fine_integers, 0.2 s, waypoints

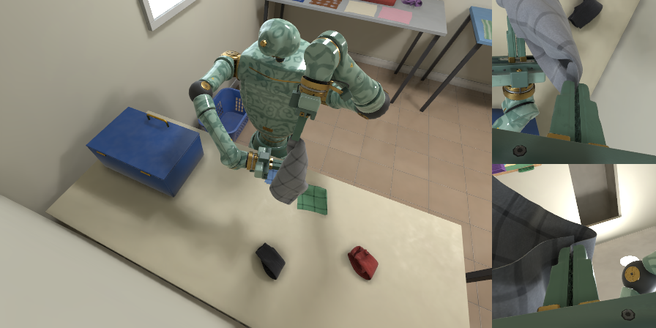R 513 203 281, -27 96 -1, -96 -27 -1, 2. L 552 199 490, 39 -1 -92, 91 15 39, 2. Base. Camera 990 243 960, -51 -23 -83, -42 91 1
51337,20330,28135,-14114,10683,13958,174,55212,19903,48967,18332,21282,3647,202,0,0,0

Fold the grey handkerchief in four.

51594,19107,28172,-13170,11405,13021,0,55214,19117,48900,17464,21892,3513,0,0,3,2
